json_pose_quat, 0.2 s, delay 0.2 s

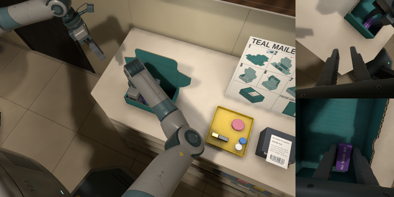R 576 69 20, 0 0 -100, -97 -23 0, 38. L 579 280 218, 8 -34 -94, -46 -85 27, 26. Base. Camera 282 -291 934, 31 33 -89, 61 -79 -9
{"right": {"position": [0.576, 0.069, 0.020], "rotation": [0.001, -0.785, 0.619, -0.002], "gripper": 0.038}, "left": {"position": [0.579, 0.280, 0.218], "rotation": [0.158, 0.958, -0.225, 0.076], "gripper": 0.026}, "base": [0.000, 0.000, 0.000]}

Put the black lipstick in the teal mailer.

{"right": {"position": [0.577, 0.061, 0.097], "rotation": [0.002, -0.785, 0.619, -0.002]}}
